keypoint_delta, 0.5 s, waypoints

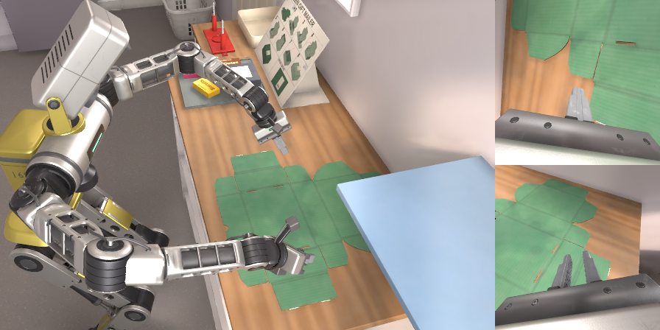R 157 928 632, 63 65 42, 70 -25 -67, 22. L 134 968 1058, 46 88 -10, -87 44 -22, 0. Base. Camera 1817, 1 70 71, 100 -2 0

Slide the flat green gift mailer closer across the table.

R552543515553475457514493458 L500500500496502499504498501 B500500500
